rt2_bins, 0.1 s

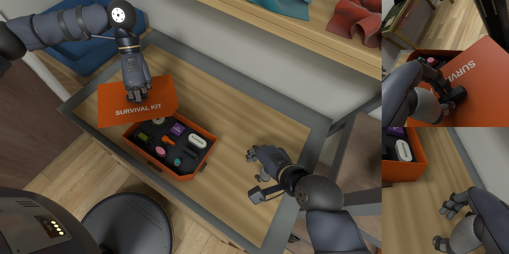R 495 -301 99, 0 0 -100, 73 68 0, 37, tips 14 21 124, 24 73 126, 6 73 125, -10 40 66, -21 39 60. L 474 124 139, 0 0 -100, 68 73 0, 10, tips 15 -34 124, 24 -59 125, 7 -59 125, -10 -43 56, -22 -42 51. Base. Camera 254 -207 642, 40 22 -89, 56 -83 4

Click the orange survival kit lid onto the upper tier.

0 128 128 128 128 128 128 154 128 128 128 128 128 128 128 128 128 128 128 128 128 128 128 125 117 128 128 128 113 255 128 128 128 128 128 128 128 128 128 128 128 128 128 128 128 128 128 128
